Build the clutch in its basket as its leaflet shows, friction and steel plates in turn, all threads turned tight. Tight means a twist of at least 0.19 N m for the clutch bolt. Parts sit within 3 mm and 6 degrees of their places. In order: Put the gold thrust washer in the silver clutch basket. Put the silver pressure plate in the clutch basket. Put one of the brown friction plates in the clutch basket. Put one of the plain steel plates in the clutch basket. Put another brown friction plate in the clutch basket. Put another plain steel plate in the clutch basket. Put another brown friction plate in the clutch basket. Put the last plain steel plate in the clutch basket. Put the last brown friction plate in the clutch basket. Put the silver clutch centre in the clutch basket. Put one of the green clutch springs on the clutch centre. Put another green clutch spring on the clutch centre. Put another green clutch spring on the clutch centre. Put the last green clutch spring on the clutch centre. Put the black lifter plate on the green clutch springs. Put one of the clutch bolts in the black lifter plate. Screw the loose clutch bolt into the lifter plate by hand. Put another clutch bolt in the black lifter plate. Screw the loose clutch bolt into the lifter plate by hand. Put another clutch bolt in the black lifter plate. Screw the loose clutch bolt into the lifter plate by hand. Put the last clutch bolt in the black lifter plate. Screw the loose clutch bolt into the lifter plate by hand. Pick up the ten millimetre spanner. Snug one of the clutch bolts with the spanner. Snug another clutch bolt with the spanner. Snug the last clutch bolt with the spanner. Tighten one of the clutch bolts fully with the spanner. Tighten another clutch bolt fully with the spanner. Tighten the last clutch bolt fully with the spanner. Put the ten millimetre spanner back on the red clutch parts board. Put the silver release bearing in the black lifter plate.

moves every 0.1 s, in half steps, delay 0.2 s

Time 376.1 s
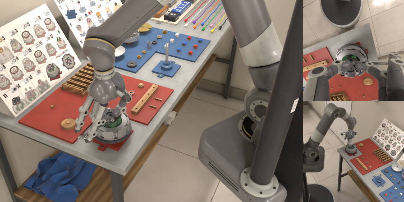C538 R466690466505600505424506435008t500483658i530608670m500515661r470610668e540559458

R500494500i500504498m500467475r500492504
R500492500r500492504
R500490500
R500488500
R500490500i500499500r500498501
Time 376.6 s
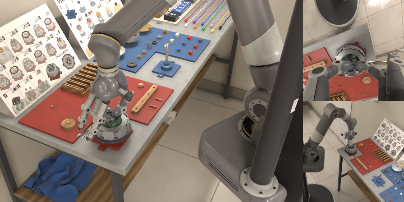C538 R466689466500600501424500435008t500483658i530606672m500515661r470598674e543558458

hold
Ri500497501
Ri500495503
Ri500494503
R497496500500490500500i500494503
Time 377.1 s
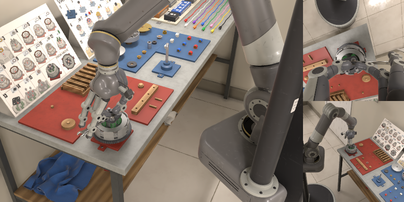C538 R466687466500600501424500435008t500483658i530605672m500515661r470595676e544557458

R492494501500472500500
R485494504500450500500i500496501
R481496506500430500500
R477498505499420502500i500497501
R477500505499416502500
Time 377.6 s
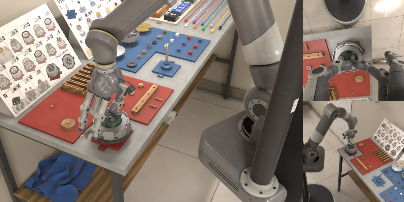C538 R463686467499600501446501416008t500483658i530597675m500515661r470595676e543558459

R475500507502414501500
R475500507502416501500
R477502505500426500500
R483506503500444500500
R489506502499464502500
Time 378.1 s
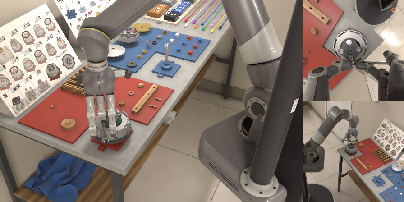C538 R456686469498600500524501403008t500483658i530595676m500515661r470595676e541562468

hold
hold
R501500498502500501500
hold
hold
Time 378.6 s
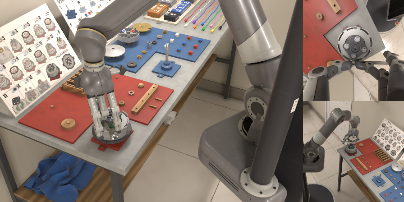C538 R454687469498600500545500411008t500483658i530595676m500515661r470595676e539565471

hold
R502500501
R505500503498500499500
R508500506
R511500505
R509502504
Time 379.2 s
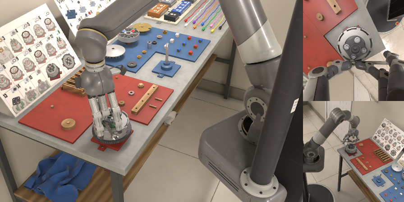C538 R455687469498600500545500411008t500483658i530595676m500515661r470595676e539564471

R509502504
R509502504
R508502503
R504504501
R500504500
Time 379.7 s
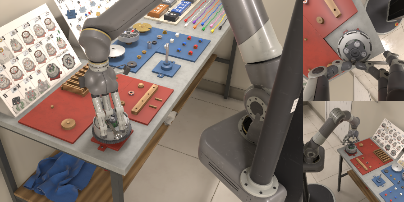C538 R458687470498600499545500411008t500483658i530595676m500515661r470595676e541564471

R498504499
R497506500
R499506502
R499508502
R502504501
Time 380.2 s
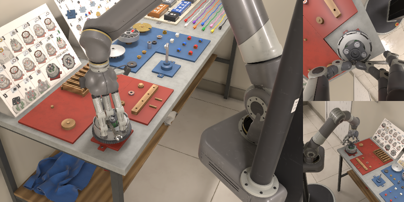C538 R458688471498600500545501411008t500484658i530595676m500515661r470595676e541564472

R503504500
hold
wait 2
Rt500511494m500481489
Rt500501500m500499500
Rt500498500m500501500
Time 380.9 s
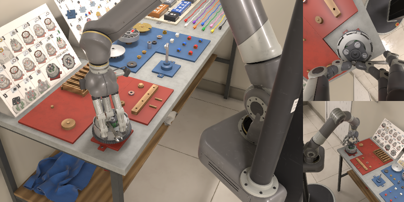C538 R458689471498600500545500411008t500483658i530595676m500515661r470595676e540564472

Rt500497500m500503500
R500500500t500496500m500504500
Rt500497500i500510495m500503500r500510495
Ri500517491m500501499r500517491
Rt500500499i500517491r500517490
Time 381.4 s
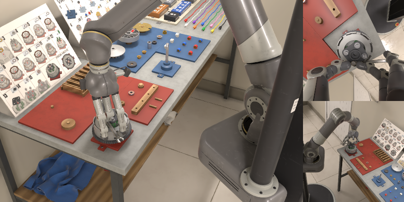C538 R458689471498600499545500411014t500480658i530595676m500518661r470595676e540564472

R500496500504498501500i500516489m500499499r500516489
R500490500510492503500i500514490r500514489
R502488501518490506500i500511491r500511491
R502488501525496510500r500507494
R500490503528500515500i500503497
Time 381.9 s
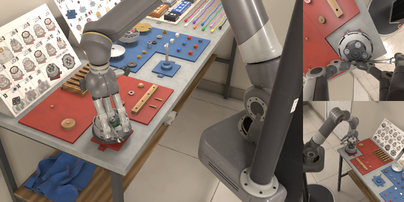C538 R458688471497600505548506413014t500480658i530620661m500518660r470619661e541563470

R499492504530500516500r500502499
R498496503527500514500
R496498499521500512500
R489500495514502508500
R480500491506506502500
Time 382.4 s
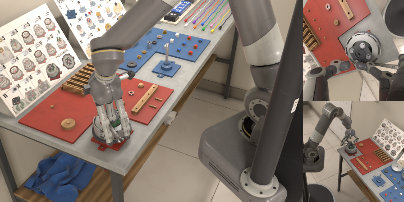C538 R457686472483594529547533418014t500480658i530624657m500518660r470625656e544557457

R477500494502524501500
R487500501500550500500i500500501
R495500507500570500500
R497500510500580500500
R499500512500584500500i500501500
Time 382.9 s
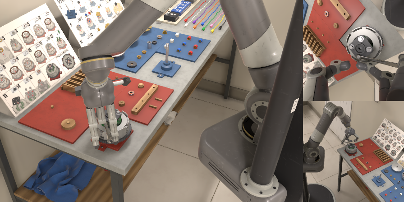C538 R453686471491593537523538410014t500480658i530624657m500518660r470625657e537559455

R501500513500584500500
R502500514501584498500
R505500513501586498500i500499501
R505500513500586500500
R507500515500586500500i500499501
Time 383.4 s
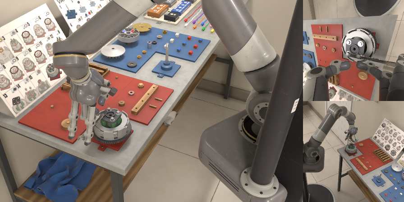C538 R455686474519592533453538420014t500480658i530624658m500518660r470625657e525567456

R510500514502588501500
R511500513503590500500
R512500514501590498500i500499500
R514502515500590500500
R515502513500592500500i500502498
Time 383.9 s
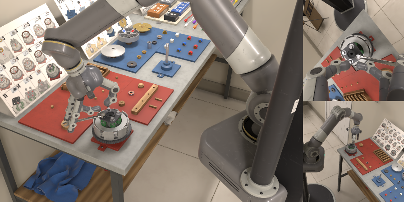C538 R458686475537592510411538476014t500480658i530623658m500518660r470625657e518573459

R518500513501594498500i500503497
R517500510501594498500i500502498
R519500511501594498500i500502498
R520500509501596498500i500501499e536480518
R520500507502598497500
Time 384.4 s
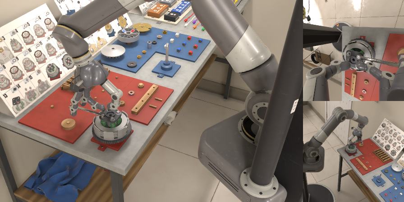C538 R461686473533592481419538545014t500480658i530623658m500518660r470625657e520573464

R521500505502588497500
R520500507501568498500
R511500508498536499500
R501500508498502499500
R494500505502486501500i500500501
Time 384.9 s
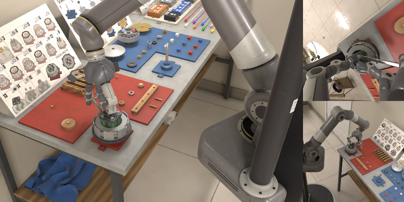C538 R462686470517592466459538583014t500480658i530624657m500518660r470625657e528568465

R483500496505484503500i500500501
R480500491513488506500i500502499
R484502491522496513500i500500499
R491504499526500519500i500500499
R497506505529500521500
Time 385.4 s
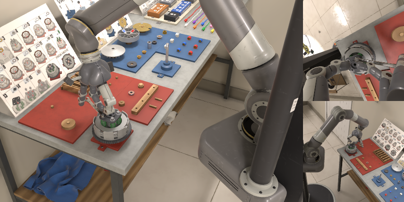C538 R459686470518595475446531578014t500480658i530625657m500518660r470625657e526569464

R500506507523502516500i500501500
R500502503511500508500
hold
hold
hold
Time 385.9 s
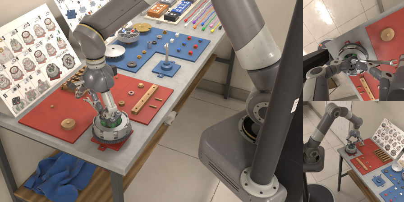C538 R458688471505600493443509582014t500480658i530626656m500518660r470625657e532562455

R500504500502504501500
R498510499503506502500
R498510499502504501500
R500508500t500504500m500496500
Rt500505500m500495500
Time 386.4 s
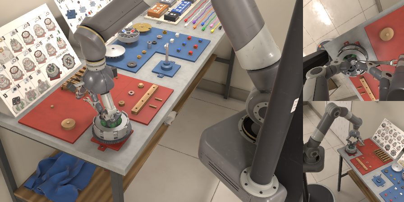C538 R458689471504600494445507583014t500480658i530625657m500518660r470625657e532562455

Rm500495500
Rt500499500m500495500
Rt500506496i500498502m500488493r500498501
Rt500514491i500495505m500477485r500495504
Rt500521486i500492507m500470476r500493506
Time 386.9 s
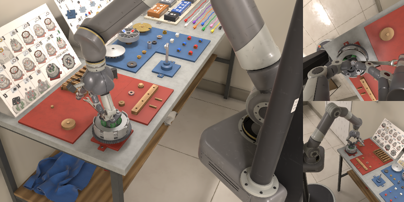C538 R457690471504600494445507583009t500482658i530625657m500514661r470624657e532562455

Ri500492507r500492506
Rt500522485i500492506m500468476r500492506
Ri500491506r500492506
R502502501503500500500i500493505r500492505
R503502500508500503500t500522485i500492505r500492505
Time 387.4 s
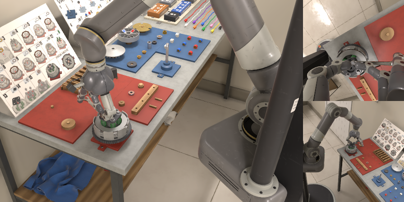C538 R457690471504600494445508583008t500482658i530614666m500514660r470614666e532562455

R503500500511500505500i500492505r500492505
R503498500508500503500i500494503r500492505
R500496500i500495503m500467475r500492504
R500494500
R502492501502500501500i500496502
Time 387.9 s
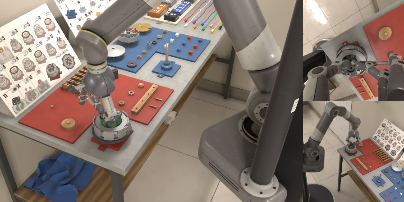C538 R458690471502600499445501584008t500483659i530603673m500514661r470602673e533561452

R502488501i500498501r500496501
R502488501
R500492500i500498500
R500496500
hold
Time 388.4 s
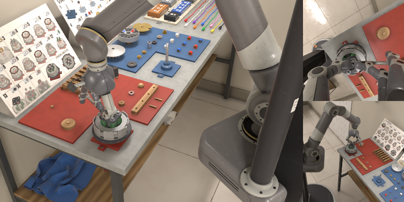C538 R458687471501600500446501584008t500483659i530599675m500514661r470594676e534560452

Ri500497501
R500498500500496500500
R501496506500478500500
R502494511500456500500
R504494518500432500500
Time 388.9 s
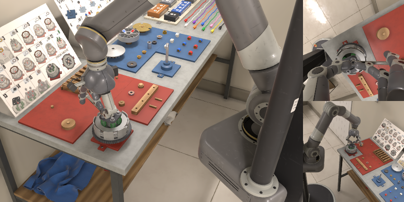C538 R458687471502600500442501582008t500483659i530595676m500514661r470594676e534560452

R505496521500412500500
R505500523500402500500
R506500526500400500500
R506500526500402500500
R505500523500406500500
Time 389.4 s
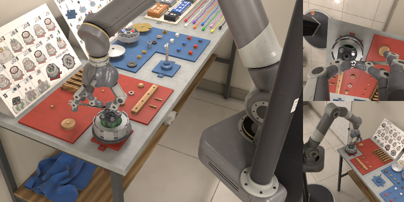C538 R459686477501600501402501518008t500483659i530595676m500514661r470594676e537560457

R504504518500424500500
R502506514500446500500
R501504508500472500500
hold
R501500498502500501500
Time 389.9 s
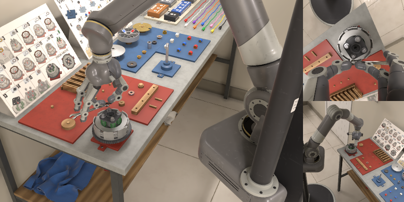C538 R460687482500600501414501449008t500483659i530595676m500514661r470594676e539561463

hold
R500500500500500500500
hold
hold
R501498498
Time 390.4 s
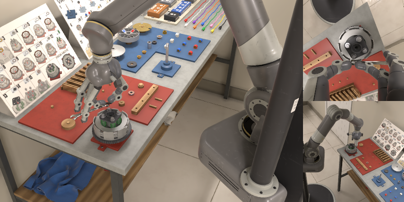C538 R460687482500600502415501448008t500483659i530595676m500514661r470594676e539561463

R502500494
R504500491
R505500489
R504500491
R504502491
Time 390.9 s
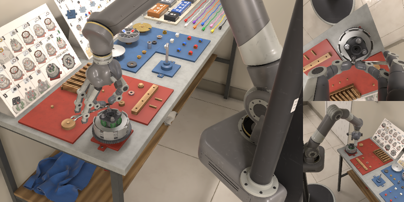C538 R460687481500600502414501448008t500483659i530595676m500514661r470594676e539561463

R506502492
R505504493
R502504497
R500504500500500497500
R499504502
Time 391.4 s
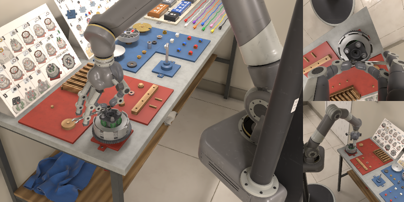C538 R462688478500600502414501448008t500483659i530595676m500514661r470594676e540560462

R499504502500500500500
R502504501
hold
R500504500
R500504500
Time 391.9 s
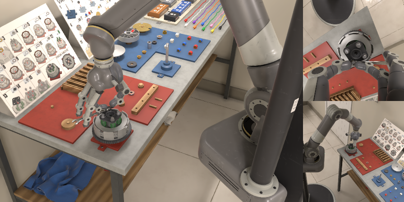C538 R462689479501600502415502448008t500483659i530595676m500514661r470594676e539561462

R500504500
hold
hold
Rt500518488m500472480
Rt500507496m500488494
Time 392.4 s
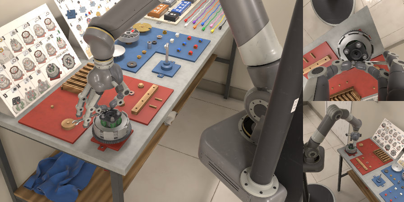C538 R461690479501600502414502448008t500483659i530595676m500514661r470594676e538561462

Rt500499500m500501500
Rt500498500m500502500
Rt500496500m500504500
Ri500502499m500504500r500502499
Ri500504498m500504500r500504498
Rm500503500
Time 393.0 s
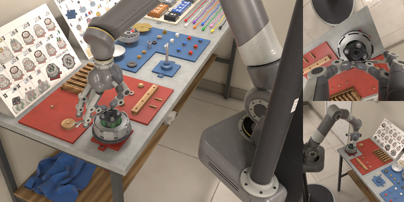C538 R461690479501600502414502448011t500481659i530595676m500515661r470594676e538561462

R500498500
R501494498502496494500
R503488500504492488500i500509495m500499500r500509496
R502488501508494481500t500501500i500517490r500517491
R502488501515498476500i500519488m500498499r500516491
